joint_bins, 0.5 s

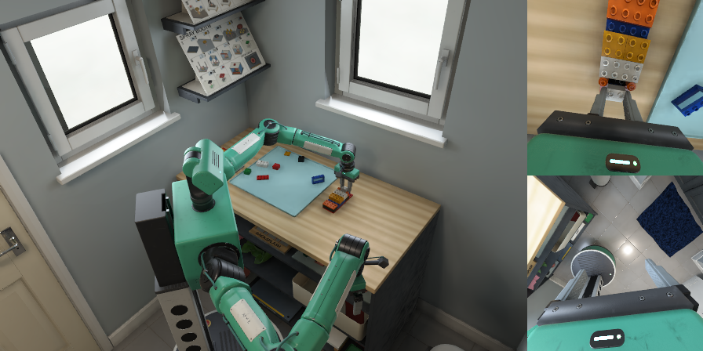R joints 133 71 -115 120 -70 98 -132, 447 -366 272, 0 0 -100, 0 -100 0, 110. L joints 94 42 -109 71 99 -75 -118, 712 358 47, 0 0 -100, -58 82 0, 30. Torso joints 611. Base. Camera 123 -1094 1374, 11 78 -62, 98 -20 -8

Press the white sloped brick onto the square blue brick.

128 128 128 128 128 128 128 255 127 128 129 127 130 127 125 40 128 128 128 128
